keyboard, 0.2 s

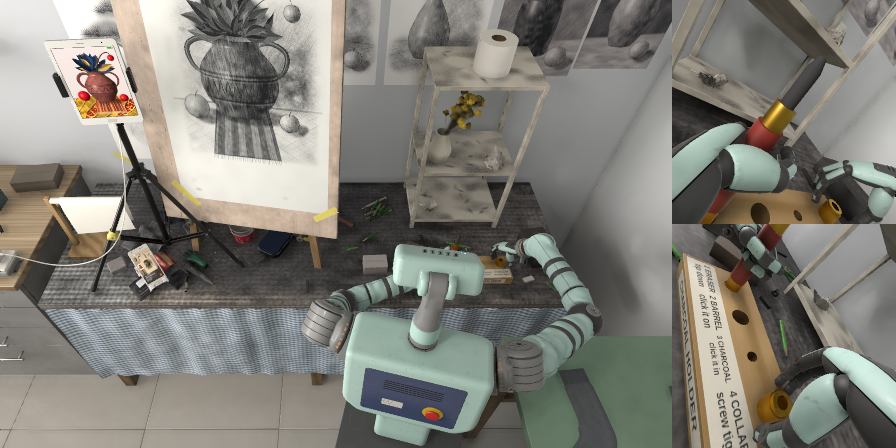R 587 1327 1002, 0 100 0, -59 0 81, 42, tips 13 12 104, 20 67 106, 5 66 105. L 461 1286 996, 99 15 1, 2 -6 -100, 0, tips 29 -55 86, 17 -33 55, 4 -33 54. Base. Camera 1382, 0 75 66, 100 0 0

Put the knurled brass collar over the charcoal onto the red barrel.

R> x10 thumb 0 5 0 index 0 -5 0 middle 0 -5 0
